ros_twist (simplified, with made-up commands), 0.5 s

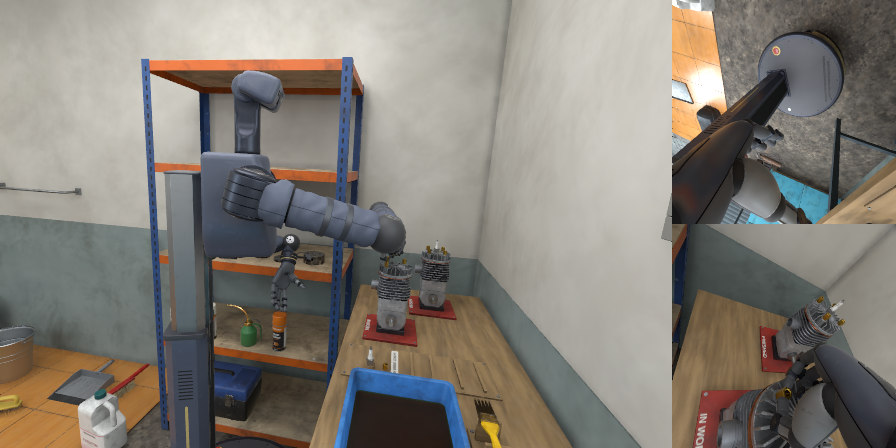R 547 137 257, -1 0 -100, 79 62 0, 2, tips 18 34 106, 19 58 107, 7 43 66, -10 40 59, -21 40 53. L 199 149 119, 26 -88 -40, 57 -20 80, 96, tips 15 12 123, 21 -106 124, 4 -106 125, -13 -107 122, -28 -104 102. Base. Camera 116 -969 602, 20 96 -18, 98 -19 5

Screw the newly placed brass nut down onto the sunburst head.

right_twist: {linear: {x: -0.002, y: -0.002, z: 0.001}, angular: {x: -0.01, y: -0.01, z: -1.96}}
right_gripper: {position: 0.000}
right_thumb: {thumb_x: -0.001, thumb_y: -0.005, thumb_z: 0.004}
right_index: {index_x: -0.001, index_y: 0.005, index_z: 0.004}
right_middle: {middle_x: 0.000, middle_y: 0.002, middle_z: -0.004}
right_ring: {ring_x: 0.000, ring_y: 0.002, ring_z: -0.001}
right_little: {little_x: 0.000, little_y: 0.001, little_z: -0.003}
left_twist: {linear: {x: 0.000, y: 0.000, z: 0.000}, angular: {x: 0.00, y: 0.00, z: 0.00}}
left_gripper: {position: 0.096}
left_thumb: {thumb_x: 0.000, thumb_y: 0.000, thumb_z: 0.000}
left_index: {index_x: 0.000, index_y: 0.000, index_z: 0.000}
left_middle: {middle_x: 0.000, middle_y: 0.000, middle_z: 0.000}
left_ring: {ring_x: 0.000, ring_y: 0.000, ring_z: 0.000}
left_little: {little_x: 0.000, little_y: 0.000, little_z: 0.000}
cmd_vel: {linear: {x: 0.000, y: 0.000}, angular: {z: 0.000}}
